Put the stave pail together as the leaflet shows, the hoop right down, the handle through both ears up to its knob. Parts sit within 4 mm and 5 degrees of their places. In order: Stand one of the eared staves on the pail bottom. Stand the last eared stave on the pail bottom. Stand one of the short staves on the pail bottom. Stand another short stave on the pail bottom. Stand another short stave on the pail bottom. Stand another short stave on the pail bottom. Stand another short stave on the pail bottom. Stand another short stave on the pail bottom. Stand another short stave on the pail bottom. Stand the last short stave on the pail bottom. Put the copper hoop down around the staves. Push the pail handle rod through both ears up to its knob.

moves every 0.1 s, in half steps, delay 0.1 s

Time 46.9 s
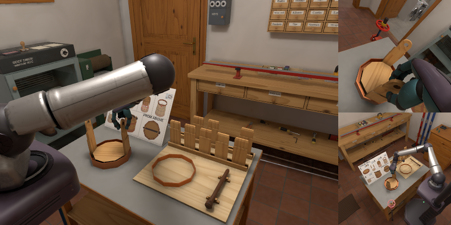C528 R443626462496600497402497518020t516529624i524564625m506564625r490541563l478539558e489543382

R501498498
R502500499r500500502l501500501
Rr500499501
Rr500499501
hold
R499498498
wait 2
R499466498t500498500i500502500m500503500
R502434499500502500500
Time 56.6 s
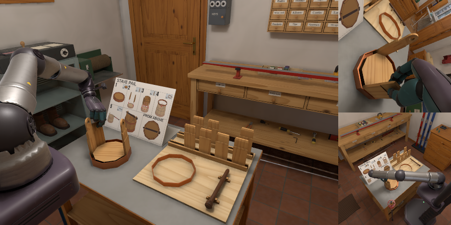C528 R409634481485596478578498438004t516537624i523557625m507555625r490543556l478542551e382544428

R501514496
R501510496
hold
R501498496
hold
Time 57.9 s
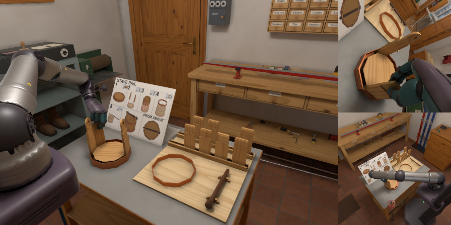C528 R409636481485597478578498438004t516537624i523557625m506555625r490543556l478542551e382545428

R501494496t500496500i500504500m500504500
Ri500504500m500504500
Rt500497500i500502500m500505500r500499502l500499501
Rt500498500i500502500r500498504l500498503
Rt500498500r500497505l501498506
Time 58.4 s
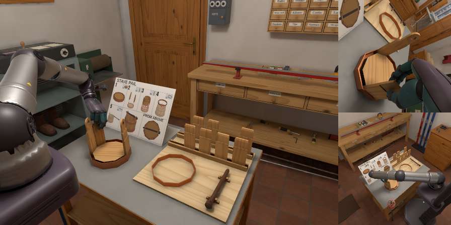C528 R409635480485597478578498438014t515532624i523562625m506561625r490543556l478542551e382545428

Rr500499506l500500504
Ri500501501l500500503
Rr500501503l500500502
Rr500500502
R501498496
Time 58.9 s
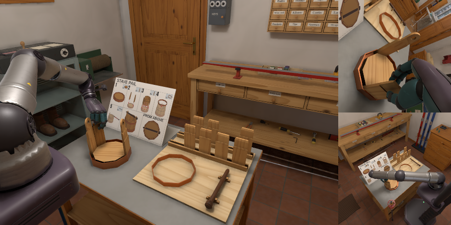C528 R409635480485597478578498438018t515531624i524564626m506563625r490541564l478540558e382545428

Rr500499501l501500501
Rr500499501
Rl500499501
Rl500499501
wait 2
R501466496t500497501i500503500m500503501
R507436496500498500500
R535410494502488501500i500502500m500502500
R572404488502474499500t500499500
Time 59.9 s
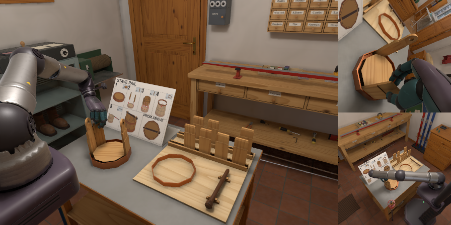C528 R409631480486597478578498438022t515528625i524566626m506566626r490540566l478539560e382542428

R612412484505458497500
R642424480507446496500
R659440477509434497500
R670454476511426497500
R673466475513418498500
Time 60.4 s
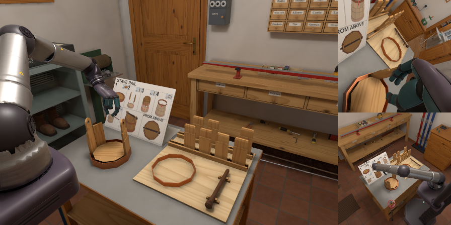C528 R430615478492597479592499461024t515527625i524566626m506566625r490540566l478539560e383524422

R675478474515414498500
R675486474515412500500
R673494475515410500500
R673500475514412502500
R668506476515414505500
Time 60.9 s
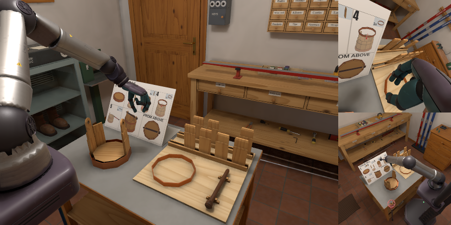C528 R465611474502599486598501517024t515527625i524566626m506566625r490540566l478539560e394508415

R655508478513424504500e688458465
R639508481513434506500e694472454
R628508484511444503500
R627514488509450505500
R631522487509452505500e718528409
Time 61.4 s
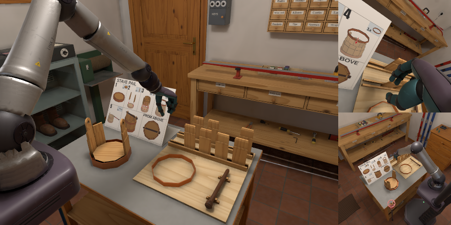C528 R494614470502600494577502563024t515527625i524566626m506566625r490540566l478539560e429500408

R627530488509456505500e709552404
R608544489509462505500e679568414
R580548491507472504500
R548536494
R522520496504492501500
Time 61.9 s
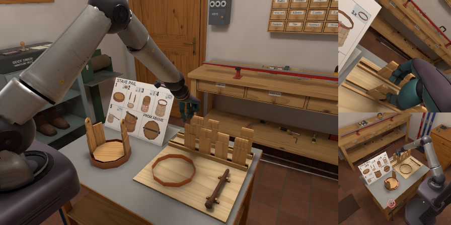C528 R516621468500600498556501583024t515527625i524566626m506566625r490540566l478539560e465508392

hold
hold
hold
hold
hold
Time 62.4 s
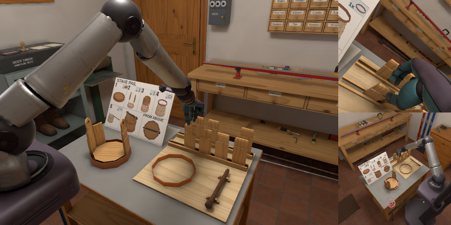C528 R519624467500600499553500585024t515527625i524566626m506566625r490540566l478539560e470512389

hold
R498500501
hold
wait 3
R497520497t500503500i500498500m500499500
R497540497t500509498i500495499m500497499r500501499l500500498
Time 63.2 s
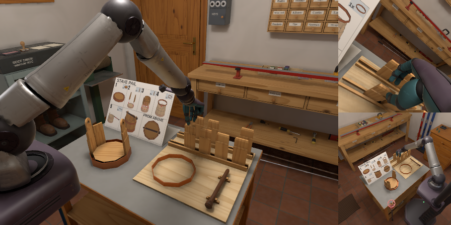C528 R519624468500600500553500585024t515528625i524566626m506566625r490540566l478539560e470512389

R497552497t500506500i500494500m500495500r500501500l501500500
R499548498502500501500i500495500
R499536498t500502501i500496500m500496501r500500501l500500501
R499522498t500504500i500495500m500495500
Rt500502500i500498500m500497500
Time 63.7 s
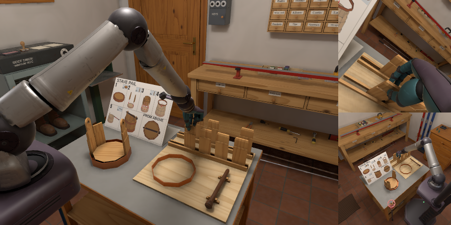C528 R519633468500600500553500585009t515535625i524559625m506560626r490540566l479539560e473517391

Rt500508497i499496498m500496498r500500499l500500499
Rt501516494i499493497m499494497r500500497l501500497
Rt502519492i498491496m499492496
Rt502519493i498490497r500500497l501501497
Rm500491496r500500497
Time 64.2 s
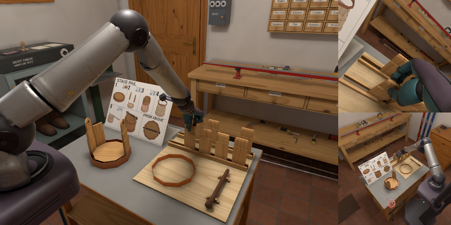C528 R519634468500600500553500585004t515538624i523557625m506557625r490540563l479539557e473518391

R499494498i498490496r500500497l500500498
R499472498r500500497l500500498
R494444500500504500500
R465422506500520500500t502517493m499493496r500501497l500501498
R431416513498540499500
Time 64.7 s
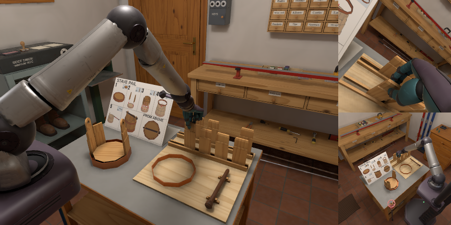C528 R518629468500600500554500584004t515538624i523557625m507557625r490540559l479540554e472516391

R407428518500554500500
R400442520501562498500t503518493m500492497r499501498l500501498e282456607
R401456518501568498500e278486600
R399466517501574498500e275514589
R396472519501580496500e276538577
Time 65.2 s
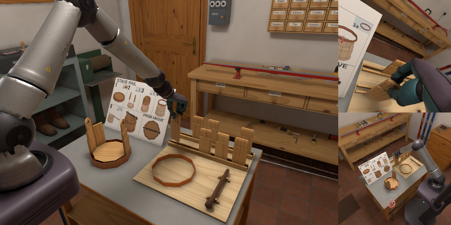C528 R501618471499600500581501559004t515538624i523557625m507557625r490542556l478541551e439504408

R392480518501584496500
R392484520502586494500
R392488520500588494500
R392494518499588496500
R393500516499588498500
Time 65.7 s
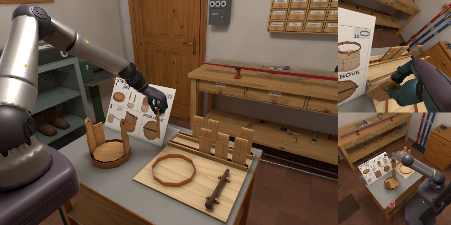C528 R480615475501600501600499506004t515538624i523557625m507557625r490542556l478541551e400513420

R395504516499588498500
R393506516499588498500
R393508516499588498500
R391510515498588499500
R387512516498588499500
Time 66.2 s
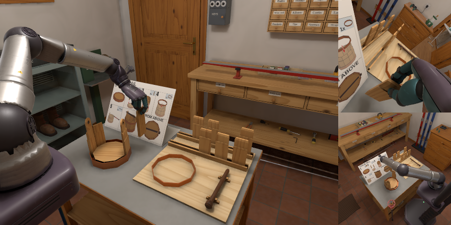C528 R459616480502600500586498449004t515538624i523557625m507557625r490542556l478541551e386528425

R382514517498588501500
R376518517498586501500
R370524517498584501500
R373532514498576501500
R391538507498562501500
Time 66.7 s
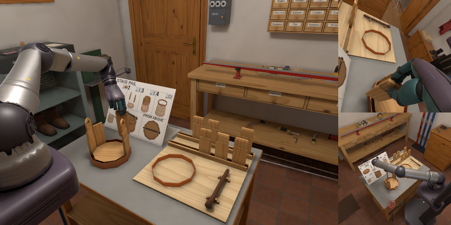C528 R435620484502600499543498410004t515538624i523557625m507557625r490542556l478541551e389541430

R418538500498544501500
R451528498499526502500
Rt502518493i499491497m499491496r500501500
hold
hold
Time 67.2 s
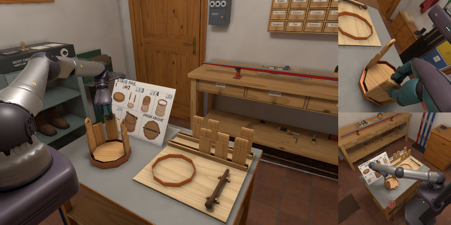C528 R422626485502600497520497402004t515538624i523557625m507557625r490542556l478541551e393549432

R499498496
Rt502517494m499492496
hold
R499498496498500499500
R497502497496502499500t502515494i499492497m499493496
R495506496492502500500
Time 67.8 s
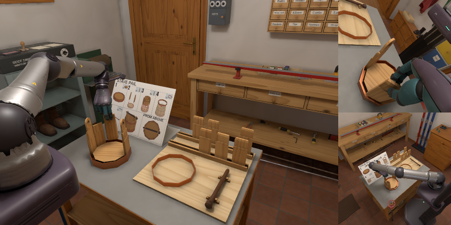C528 R422626485501600497519497402004t515538624i523557625m507557625r490543556l478541551e393549432

R493508494490502499500
R493510494t502516494
R493510496t502518493i498491496m499492496
R490508497
R490504499502500501500
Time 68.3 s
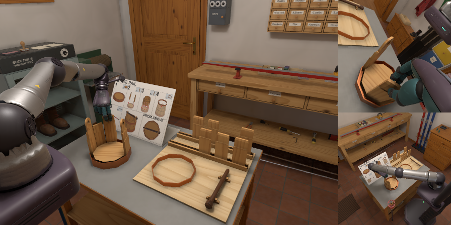C528 R421628485502600492518492402004t515538624i524557625m506557624r490543556l478541551e395554433

R489500501504500501500i498491497
R491500503506500502500
R493500504508500500500
R495500503510500501500
R498502501
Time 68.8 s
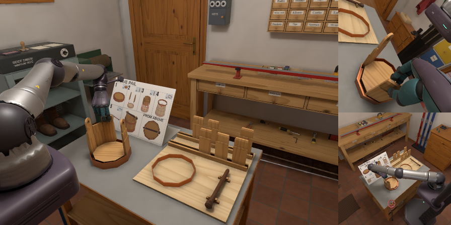C528 R419629486502600494518494402004t515538624i524557625m505557624r490543556l478541551e395554433

R499506498
R501510496
R502512494
R502512492
R503512490498500501500
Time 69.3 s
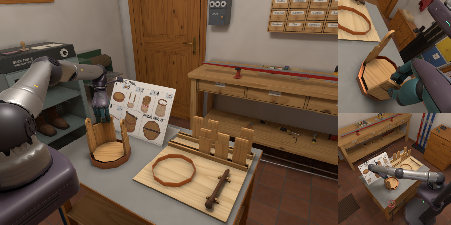C528 R418630487501600497518497402004t515538624i523557625m505557624r490543556l478541551e393553432

R503514490
R502514492
R502514494
R502512494
R502512494
